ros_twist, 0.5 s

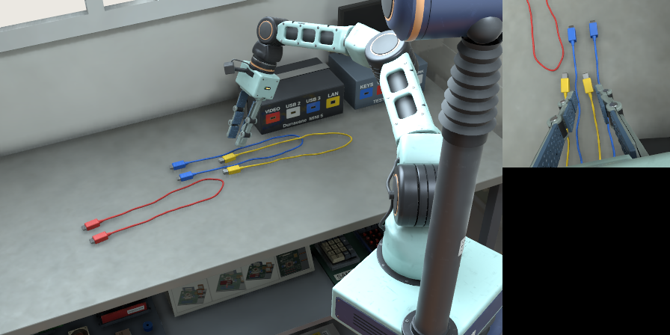R 658 -163 73, 11 41 -91, 96 -28 -1, 35. Base. Camera -412 853 1112, 56 -55 -61, -72 -69 -4

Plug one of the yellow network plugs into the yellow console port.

twist: {linear: {x: 0.014, y: 0.031, z: -0.081}, angular: {x: -0.01, y: -0.01, z: -0.01}}
gripper: {position: 0.035}
cmd_vel: {linear: {x: 0.000, y: 0.000}, angular: {z: 0.000}}
